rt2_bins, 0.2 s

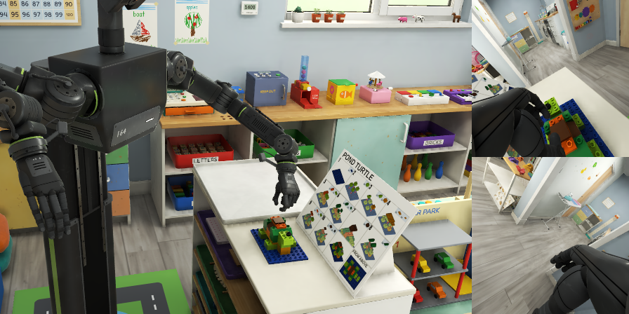R 277 -441 420, -1 0 -100, 92 -39 0, 81, tips 13 -10 103, 18 89 104, 3 90 105, -11 90 102, -24 88 86. L 412 327 119, -16 -18 -97, -73 68 0, 14, tips 14 -21 91, 14 -58 92, 6 -37 63, -9 -33 56, -18 -33 50. Base. Camera 926 -1015 910, -41 82 -40, 88 47 5

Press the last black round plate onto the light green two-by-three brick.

0 128 128 128 128 128 128 0 128 128 128 128 128 128 128 128 128 128 128 128 128 128 128 103 154 128 130 126 142 209 128 128 128 128 128 128 128 128 128 128 128 128 128 128 128 128 128 128
